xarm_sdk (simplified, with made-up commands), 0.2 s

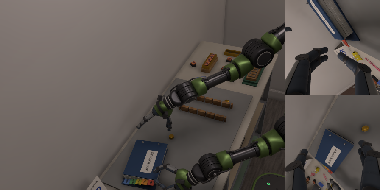R 659 333 164, 37 15 -92, -67 -64 -38, 126, tips 0 -75 145, 12 74 147, -12 74 146. L 551 532 94, 98 9 -19, -20 65 -73, 24, tips 0 22 145, 12 -20 147, -12 -19 146. Base. Camera 97 1275 1243, 42 -65 -63, -88 -47 -10
right.set_servo_cartesian([658.6, 333.4, 163.9, -157.7, -7.7, -49.9])
right.set_gripper_position(850)
right.move_thumb(0.0, -75.0, 145.4)
right.move_index(11.5, 73.7, 146.5)
right.move_middle(-11.5, 74.3, 146.5)
left.set_servo_cartesian([550.7, 532.0, 93.8, -104.5, 41.1, -94.4])
left.set_gripper_position(160)
left.move_thumb(0.0, 21.6, 145.0)
left.move_index(11.5, -19.8, 146.6)
left.move_middle(-11.5, -18.7, 146.4)
base.move(0.0, 0.0, 0.0)

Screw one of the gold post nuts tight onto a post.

right.set_servo_cartesian([658.4, 333.2, 164.0, -157.7, -7.7, -49.9])
right.move_thumb(0.0, -74.8, 145.3)
right.move_index(11.5, 74.0, 146.4)
left.set_servo_cartesian([544.4, 531.7, 104.6, -104.5, 41.2, -94.4])
left.set_gripper_position(152)
left.move_thumb(0.0, 20.9, 145.1)
left.move_middle(-11.5, -18.6, 146.4)
base.move(0.1, -0.2, 0.0)
